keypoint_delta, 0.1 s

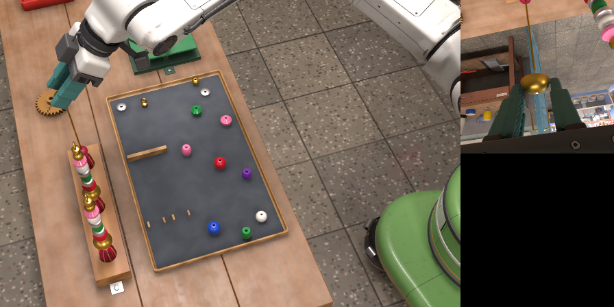R -298 837 701, -61 77 -20, 31 0 -95, 33. Base. Camera 1095, 0 83 56, 100 0 0

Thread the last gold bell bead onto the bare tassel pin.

R500507499501501496498501504 B500500500
